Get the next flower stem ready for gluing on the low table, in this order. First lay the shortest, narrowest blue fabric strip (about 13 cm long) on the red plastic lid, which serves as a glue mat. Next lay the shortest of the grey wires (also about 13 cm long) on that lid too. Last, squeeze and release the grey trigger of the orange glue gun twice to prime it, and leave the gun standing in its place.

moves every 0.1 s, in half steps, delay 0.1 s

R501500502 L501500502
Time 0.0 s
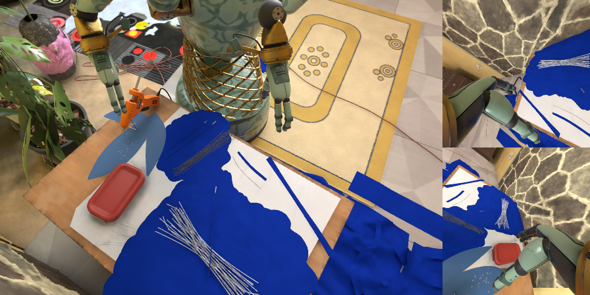C558 R433638379500600500531500405081t513490603i518589604m503590605e466564397 L526631361500600500468500595081t513510603i518411604m503411605e560572420

Rm500499500
Ri498500500m500484499
R500498500i496500500m500463488
Ri496500500m501453468
Ri497500500m502465463
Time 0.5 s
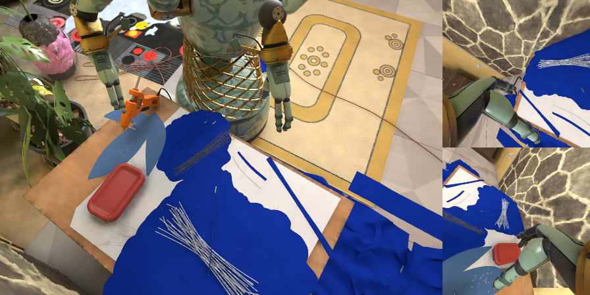C558 R433638379500600500531500405068t513490603i514589604m504552592e466564397 L526631361500600500468500595081t513510603i518411604m503411605e560572420

Rm501485474
hold
Rm500499495
Rm500500496
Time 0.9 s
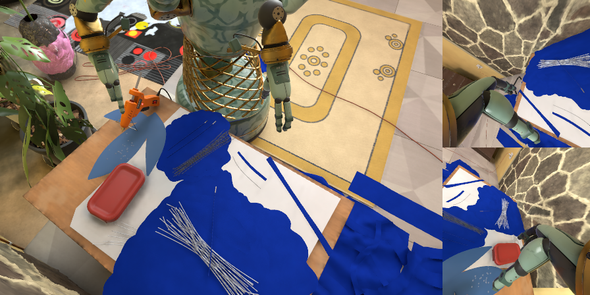C558 R433638379500600500531500405061t513489603i513589604m505536566e466564397 L526631361500600500468500595081t513510603i518411604m503411605e560572420

Re494494507
Re485480523
Re480474534
Re478476535
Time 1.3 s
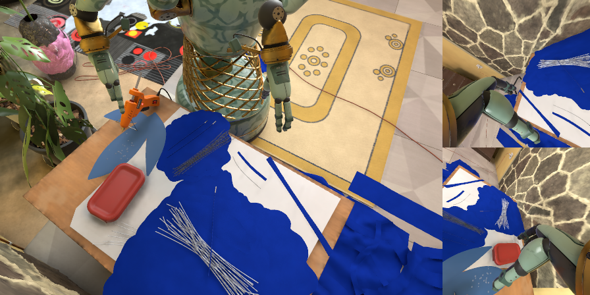C558 R433638379500600500531500405061t513489603i513589604m505537563e463560401 L526631361500600500468500595081t513510603i518411604m503411605e560572420

R504502499t500506501i500494501e483482531 L503500503
R514506495500498500500t500510499i500489497e497494512 L509500505
R528510487500496500500t500512494i500486490e514502495 L521500508
R548520476499494502500t500513488i500487487 L536500512
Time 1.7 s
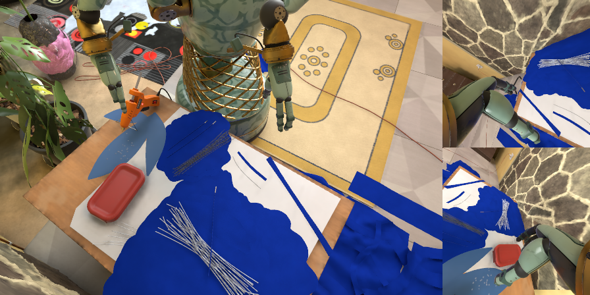C558 R436640377500600500533500406044t513500603i513576601m505537563e462558405 L528631362500600500468500595081t513510603i518411604m503411605e562572420

R565528466498494499500t500511488i500490490 L549500518
R577534461498492499500t501512492i501490496 L559498520
R584536459500490500500t501511496i501490499e546522482 L566500522
R589538462498490499500i501495500 L568500525
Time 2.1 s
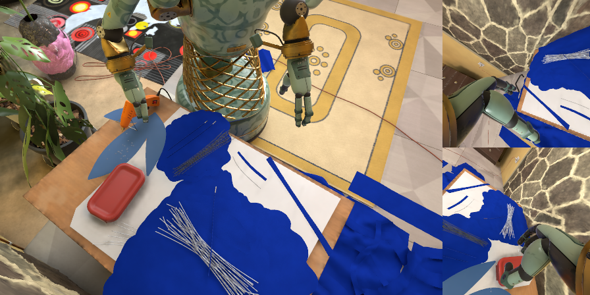C558 R452647369499600501539501408022t514515591i514562592m505537563e472562401 L541631366500600500468500595081t513510603i518411604m503411605e572571426

R591538469498490499500t500503500i500495500e549526488 L566500524
R593538478499488498500i500497500e533518494 L566500524
R597538485499486498500e520514495 L566500522
R600538490499486498500t500503500e518514495 L568500523
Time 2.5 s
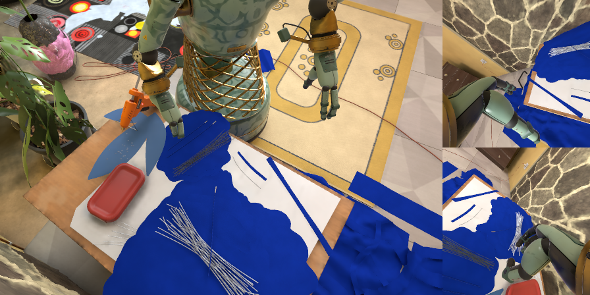C558 R473656363499600501547501412017t514518591i514558592m505537563e481566400 L556631371500600500469500595081t513510603i518411604m503411605e584572435

R600538492499488498500t500502499i500499499e521518491 L568500525
R599538494498486499500t500506498i501493498m500500498e522524487 L566500524
R601536494499486498500t500501500i500499500m501500500e523528485 L563500521
R602538492499486498500t501505499i501495499m500500499e523532483 L555500519
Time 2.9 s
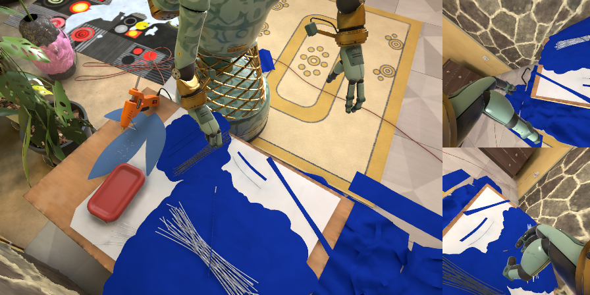C558 R495665362499600500555501417011t514522590i515554591m505536562e486571398 L571631376500600500469500595081t513510603i518411604m503411605e593577446

R597536493499486498500t501500501i500503501m500500501e524536482 L543500516
R586532495499488498500e521538483 L528500510
R572528495499490498500i499503501e518534486 L515498506
R549520497499494498500e509526488 L505498504
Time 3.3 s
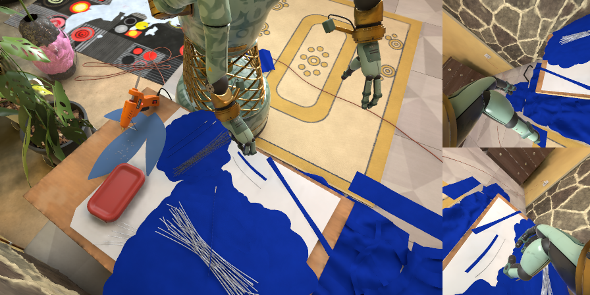C558 R515672361499600500563501422012t515522591i515557592m505536562e491578396 L578631378500600500469500595081t513510603i518411604m503411605e596579450

R527510499499496498500e503516490
R511504499 L498500501
hold
R500498500
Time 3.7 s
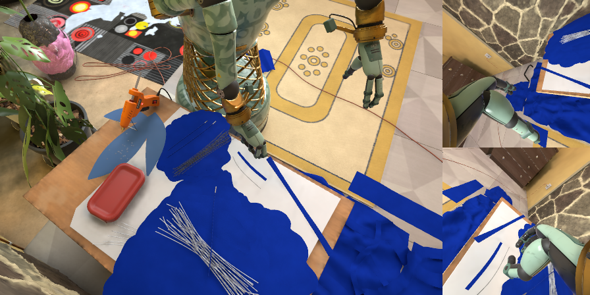C558 R518674361500600500564500423012t515522591i514557592m505536562e492580395 L578631378500600500468500595081t513510603i518411604m503411605e596579450

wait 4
L498498501
hold
hold
R500508500
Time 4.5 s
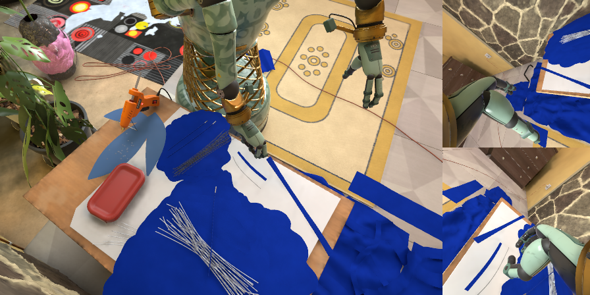C558 R518674361500600500564500423012t515522591i514557592m505536562e492580395 L578631378500600500468500595081t513510603i518411604m503411605e596579450

R499518502
R497532503e499528481
R497542503e497538474
R499548502e499544475
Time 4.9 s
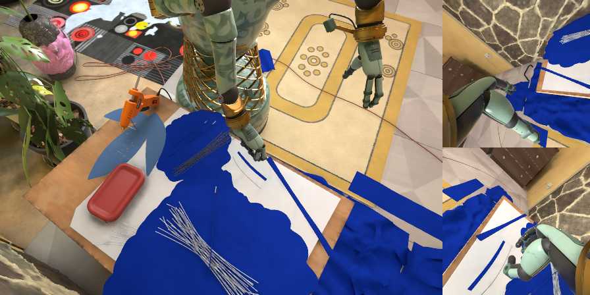C558 R518680361500600500564500423012t515522591i514557592m505536562e492585391 L578631378500600500468500595081t513510603i518411604m503411605e596579450

R499546502e499544479
R499534502e498534485
R499520502e495522488
R499510502
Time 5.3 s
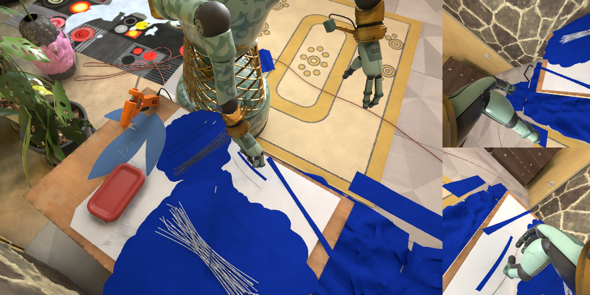C558 R519688361500600500564500423012t515522591i514557592m505536562e491592388 L578631378500600500468500595081t513510603i518411604m503411605e596579450

hold
R498500501
hold
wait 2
R500508500
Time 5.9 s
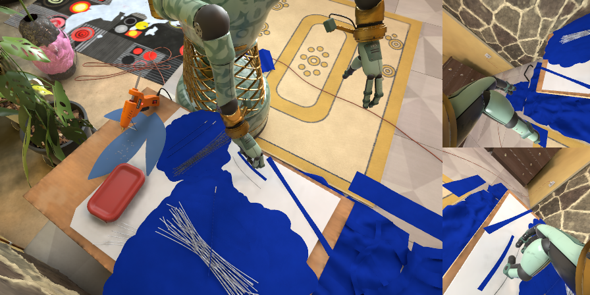C558 R518689361500600500564500423012t515522591i514557592m505536562e491593388 L578631378500600500468500595081t513510603i518411604m503411605e596579450

R499516502
R499524502500502500500e491526487
R499530502e488534484
R498528501e489532487
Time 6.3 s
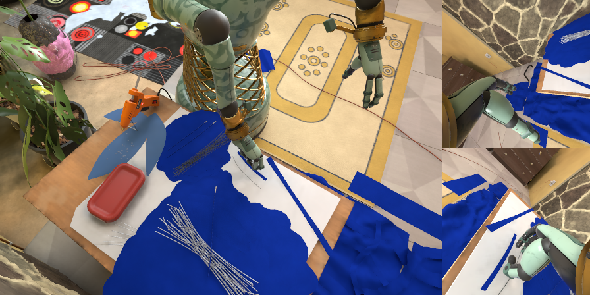C558 R519693361500600500563500423012t515522591i514557592m505536562e490598385 L578631378500600500468500595081t513510603i518411604m503411605e596579450

R500520500
R500514500
R498508501
R498504501
